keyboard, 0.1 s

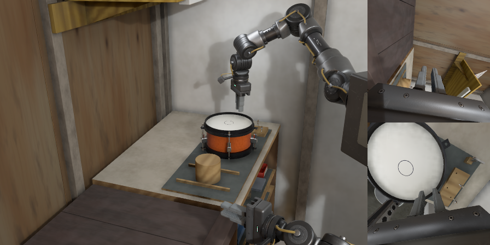R 226 645 1664, -1 100 0, -26 0 96, 20. L 92 631 888, -78 2 63, -1 -100 1, 14. Camera 821, -1 39 92, 100 3 0

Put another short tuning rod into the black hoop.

R> d19 f5 w11 q2
